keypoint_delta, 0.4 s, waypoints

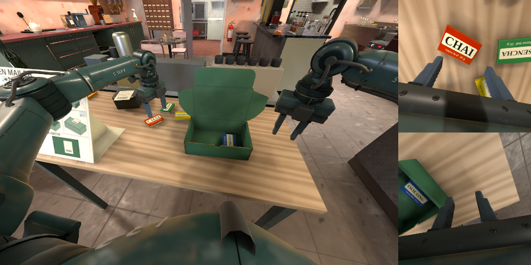R 262 278 297, -2 100 1, 88 2 -47, 40. L -191 340 513, 0 100 -1, 52 1 86, 78. Base. Head 11 43. Camera 409, 0 68 73, 100 0 0

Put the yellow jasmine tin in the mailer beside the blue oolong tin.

R500500500 L553504535471499517527500485 B500500500
